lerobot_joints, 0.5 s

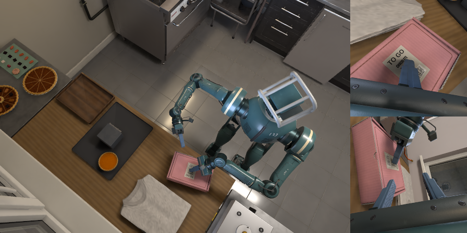R joints -33 58 35 119 -49 44 -149, 411 -316 169, 65 74 -15, 17 5 98, 59. L joints 75 -1 -83 90 -140 66 52, 489 -191 100, 53 -48 -70, -67 -74 0, 0. Torso joints 367. Base. Camera 763 -181 1492, -33 -20 -92, -58 81 4
{"right_j1.pos": -33.0, "right_j2.pos": 58.2, "right_j3.pos": 34.9, "right_j4.pos": 119.2, "right_j5.pos": -48.7, "right_j6.pos": 44.1, "right_j7.pos": -149.4, "right_grip.pos": 54, "left_j1.pos": 75.0, "left_j2.pos": -0.6, "left_j3.pos": -82.9, "left_j4.pos": 89.6, "left_j5.pos": -139.8, "left_j6.pos": 66.1, "left_j7.pos": 51.6, "left_grip.pos": 0, "t1.pos": 366.7, "forward.pos": 0.0, "left.pos": 0.0, "turn_left.pos": 0.0}

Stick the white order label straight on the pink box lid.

{"right_j1.pos": -32.9, "right_j2.pos": 58.2, "right_j3.pos": 34.8, "right_j4.pos": 119.2, "right_j5.pos": -48.7, "right_j6.pos": 44.1, "right_j7.pos": -149.5, "right_grip.pos": 54, "left_j1.pos": 75.6, "left_j2.pos": -1.6, "left_j3.pos": -82.5, "left_j4.pos": 91.8, "left_j5.pos": -139.8, "left_j6.pos": 69.1, "left_j7.pos": 53.6, "left_grip.pos": 0, "t1.pos": 366.5, "forward.pos": 0.0, "left.pos": -0.2, "turn_left.pos": 0.0}
